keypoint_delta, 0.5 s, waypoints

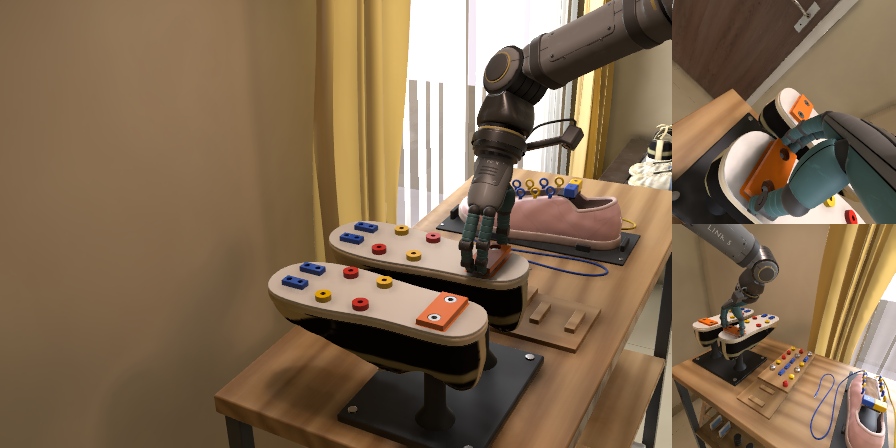R 161 439 845, 1 100 0, -54 1 -84, 60, tips 14 4 104, 18 76 106, 4 77 105. Base. Camera 612, -2 42 91, 100 6 0

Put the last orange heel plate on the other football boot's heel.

R503501502492500487509499511t502531495i499479498m499489499 B500500500
